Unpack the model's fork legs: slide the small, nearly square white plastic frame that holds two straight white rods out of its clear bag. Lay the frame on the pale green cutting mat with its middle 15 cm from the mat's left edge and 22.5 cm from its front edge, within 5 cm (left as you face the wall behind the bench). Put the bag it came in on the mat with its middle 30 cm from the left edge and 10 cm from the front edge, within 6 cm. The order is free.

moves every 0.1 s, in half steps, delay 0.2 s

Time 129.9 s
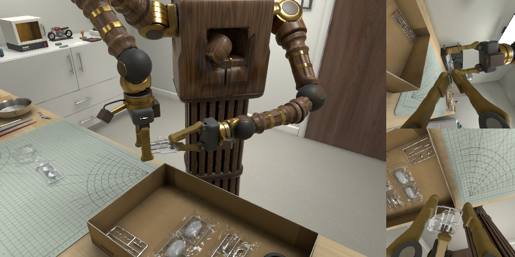C529 R469596392500600500464500593052e430493442 L485595400408500461504400492007e598588466

hold
hold
hold
hold
hold
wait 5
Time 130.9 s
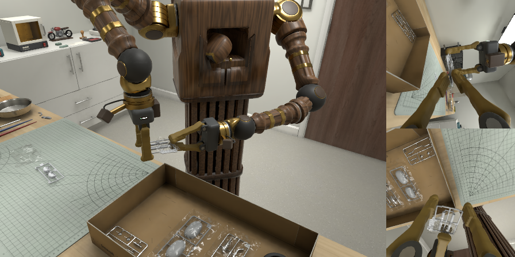C529 R469596392500600500464500593052e430493442 L486595400408500461504400492007e598588466

hold
hold
hold
hold
hold
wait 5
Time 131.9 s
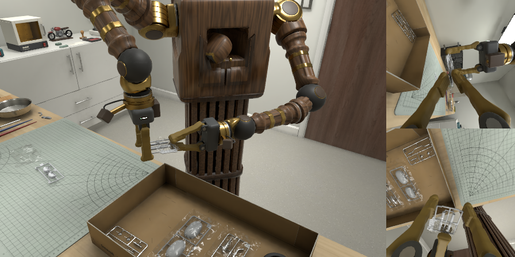C529 R469596392500600500463500593052e430493442 L486595400408500461504400492007e598588466

hold
hold
hold
hold
hold
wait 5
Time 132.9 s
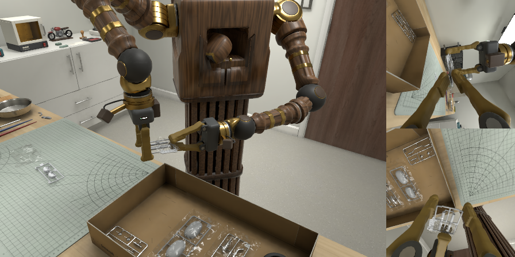C529 R469596392500600500463500593052e430493442 L486595400408500461504400492007e598588466

hold
hold
hold
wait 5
R505498507
R509500508
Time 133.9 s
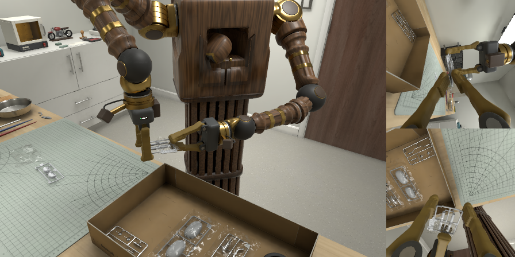C529 R469596392500600500463500593052e430493442 L486595400408500461504400492007e598588466

R515500510
R517500511
R512498510
hold
hold
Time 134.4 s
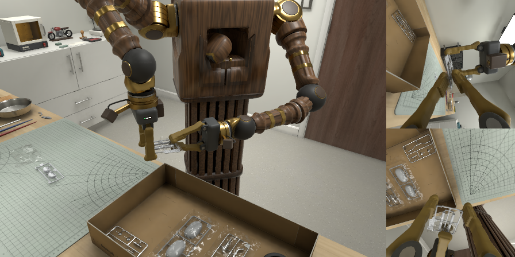C529 R472596392500600500464500593052e432493442 L486595400408500461504400492007e598588466

hold
hold
hold
hold
hold
hold
